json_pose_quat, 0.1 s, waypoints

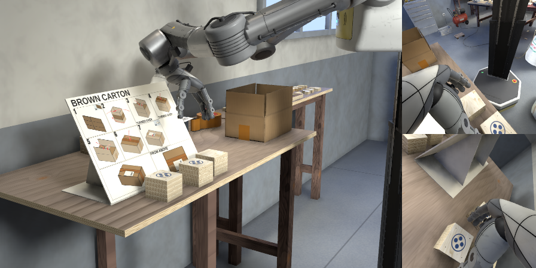R 708 -314 117, 0 -28 -96, 44 86 -25, 93, tips 10 -3 134, 25 106 136, 7 106 136, -12 106 131. L 548 23 189, -17 37 -91, 70 69 16, 93, tips 10 3 134, 25 -106 136, 6 -106 135, -11 -106 131. Base. Camera 429 1490 485, 7 -97 -24, -100 -7 0
{"right": {"position": [0.708, -0.314, 0.117], "rotation": [0.034, 0.222, 0.964, -0.139], "gripper": 0.093, "thumb": [0.010, -0.003, 0.134], "index": [0.025, 0.106, 0.136], "middle": [0.007, 0.106, 0.136], "ring": [-0.012, 0.106, 0.131]}, "left": {"position": [0.548, 0.023, 0.189], "rotation": [0.150, -0.364, -0.908, -0.146], "gripper": 0.093, "thumb": [0.010, 0.003, 0.134], "index": [0.025, -0.106, 0.136], "middle": [0.006, -0.106, 0.135], "ring": [-0.011, -0.106, 0.131]}, "base": [0.000, 0.000, 0.000]}

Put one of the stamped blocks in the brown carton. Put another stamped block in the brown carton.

{"right": {"position": [0.708, -0.314, 0.118], "rotation": [0.035, 0.223, 0.964, -0.139], "thumb": [0.009, -0.004, 0.134]}, "left": {"position": [0.547, 0.038, 0.175], "rotation": [0.096, -0.491, -0.857, -0.124], "thumb": [0.009, 0.004, 0.133]}, "base": [0.000, 0.001, 0.001]}
